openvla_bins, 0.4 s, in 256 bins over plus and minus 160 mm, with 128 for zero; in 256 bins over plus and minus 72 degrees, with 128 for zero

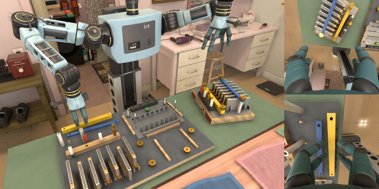R -270 110 830, 3 83 56, -45 -49 75, 26, tips 19 -21 131, 19 21 131, -19 21 131, -19 -21 131. L 351 -235 896, 3 83 56, -85 32 -43, 112, tips 19 66 131, 19 -66 131, -19 -66 131, -19 66 131. Base. Camera 607, -3 -83 -56

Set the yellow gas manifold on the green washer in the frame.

129 137 134 128 128 128 36 128 133 128 128 124 128 128 124 128 128 132 128 128 128 128 128 128 128 255 128 128 128 128 128 128 128 128 128 128 128 128 128 128 128
